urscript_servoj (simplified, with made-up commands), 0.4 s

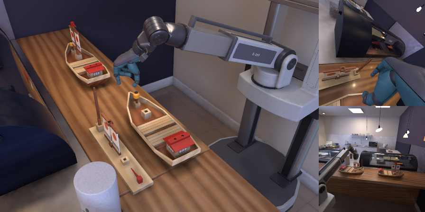R joints 6 111 190 -26 -85 42, 749 -143 253, -2 0 -100, 62 -78 -1, 25, tips 15 16 122, 15 76 123, 6 36 87, -9 31 78, -18 32 70. Torso joints 554. Base. Camera 1161 624 787, -47 -65 -60, -81 59 0
servoj([0.1053, 1.9372, 0.190, -0.4453, -1.4811, 0.7271])
rq_move(187)
set_thumb([0.015, 0.016, 0.122])
set_index([0.015, 0.076, 0.123])
set_middle([0.006, 0.036, 0.087])
set_ring([-0.009, 0.031, 0.078])
set_little([-0.018, 0.032, 0.070])
set_torso([0.554])
set_base([0.000, 0.000, 0.0000])

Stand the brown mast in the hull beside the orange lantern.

servoj([0.2334, 1.9391, 0.230, -0.1306, -1.3180, 0.2037])
rq_move(205)
set_thumb([0.015, 0.015, 0.122])
set_index([0.015, 0.068, 0.123])
set_little([-0.018, 0.033, 0.071])
set_base([0.000, 0.000, 0.0001])
